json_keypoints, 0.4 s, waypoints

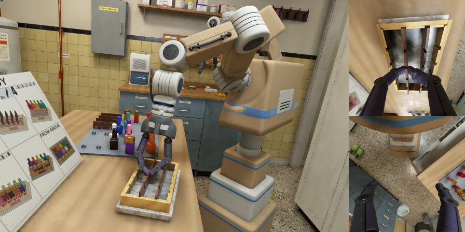R 279 50 1140, 0 0 -100, 0 100 0, 126, tips 0 -74 146, 0 74 147. L -29 702 913, -9 24 -97, -81 -58 -7, 0, tips 0 6 145, 0 -8 146. Base. Camera -418 1071 1223, 64 -72 -27, -73 -68 10
{"right": {"points": [279.2, 50.6, 1259.6, 279.0, -22.7, 1139.8, 278.9, 123.4, 1139.5], "thumb": [0.0, -74.4, 146.1], "index": [0.0, 73.6, 146.7]}, "left": {"points": [-18.0, 673.1, 1029.3, -36.7, 696.3, 912.6, -20.4, 707.9, 914.0], "thumb": [0.0, 6.1, 145.0], "index": [0.0, -7.7, 146.1]}, "base": [0.0, 0.0, 0.000]}

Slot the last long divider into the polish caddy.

{"right": {"points": [279.3, 50.4, 1259.6, 279.2, -22.8, 1139.7, 279.1, 123.3, 1139.5]}, "left": {"points": [-19.2, 674.5, 1025.1, -36.8, 696.3, 908.0, -20.5, 707.9, 909.4], "thumb": [0.0, -13.0, 133.9], "index": [0.0, 23.2, 127.1]}}
